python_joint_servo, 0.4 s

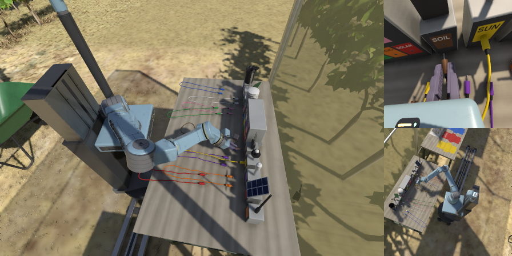R joints 62 77 71 111 55 -58 102, 667 -170 52, 77 -13 -63, -16 -99 1, 10. Torso joints 520. Camera 492 -643 812, -4 63 -77, 100 0 -6
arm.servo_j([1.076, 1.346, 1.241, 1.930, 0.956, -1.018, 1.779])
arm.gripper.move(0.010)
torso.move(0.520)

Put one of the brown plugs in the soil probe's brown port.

arm.servo_j([1.079, 1.343, 1.239, 1.923, 0.956, -1.008, 1.771])
arm.gripper.move(0.000)
